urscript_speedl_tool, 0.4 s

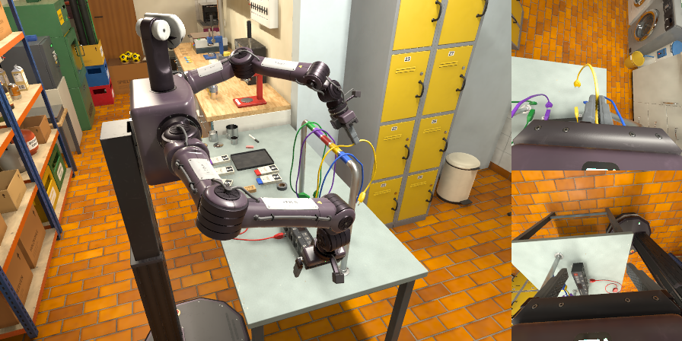R 150 806 741, -11 93 36, -95 0 -31, 110. L 346 611 1170, 49 86 -15, 22 -29 -93, 5. Base. Camera 1873, -2 53 85, 100 3 0

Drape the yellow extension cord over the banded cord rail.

speedl(in_tool([0.000, 0.000, 0.000, 0.00, 0.00, 0.00]), a=5) # right
rq_move(0) # right
speedl(in_tool([-0.005, -0.004, 0.011, 0.01, -0.02, 0.00]), a=5) # left
rq_move(190) # left
set_base([0.000, 0.000, 0.000])
